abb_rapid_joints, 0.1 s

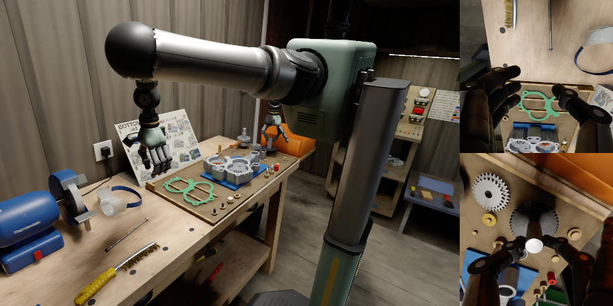R joints 92 71 -116 102 -66 -4 -90, 443 -440 116, -1 0 -100, -86 -51 1, 18, tips 0 -21 144, 23 91 139, 0 14 146, -23 91 138. L joints 113 66 -121 115 -77 4 -43, 452 369 232, -1 0 -100, 100 -1 -1, 42, tips 0 31 144, 23 -30 146, 0 -29 146, -23 -29 146. Torso joints 919. Base. Camera -198 833 632, 54 -74 -40, -80 -60 4
T_ROB_R: MoveAbsJ [92.2,70.8,-116.4,102.2,-66.2,-4.1,-89.9], vmax, fine, tool0;
T_ROB_R: g_MoveTo 17.6;
T_ROB_R: Set_thumb [0.0,-21.3,143.9];
T_ROB_R: Set_index [23.0,91.0,138.6];
T_ROB_R: Set_middle [0.0,14.0,145.6];
T_ROB_R: Set_ring [-23.0,91.3,138.4];
T_ROB_L: MoveAbsJ [112.7,65.7,-120.6,114.6,-77.4,4.4,-43.5], vmax, fine, tool0;
T_ROB_L: g_MoveTo 42.0;
T_ROB_L: Set_thumb [0.0,30.8,144.5];
T_ROB_L: Set_index [23.0,-29.6,146.3];
T_ROB_L: Set_middle [0.0,-29.0,146.3];
T_ROB_L: Set_ring [-23.0,-29.3,146.5];
Set_torso [918.6];
Set_base [0.0,0.0,0.0];

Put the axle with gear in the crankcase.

T_ROB_R: MoveAbsJ [95.1,71.7,-114.3,105.7,-71.0,-3.3,-87.3], vmax, fine, tool0;
T_ROB_R: g_MoveTo 2.9;
T_ROB_R: Set_thumb [0.0,7.5,129.3];
T_ROB_R: Set_index [23.0,87.7,140.3];
T_ROB_R: Set_middle [0.0,-27.3,116.9];
T_ROB_R: Set_ring [-23.0,86.9,141.5];
T_ROB_L: MoveAbsJ [112.6,65.8,-120.7,114.6,-77.4,4.4,-43.6], vmax, fine, tool0;
T_ROB_L: g_MoveTo 42.1;
T_ROB_L: Set_thumb [0.0,31.5,144.4];
T_ROB_L: Set_index [23.0,-29.4,146.2];
T_ROB_L: Set_middle [0.0,-28.7,146.2];
T_ROB_L: Set_ring [-23.0,-29.1,146.5];
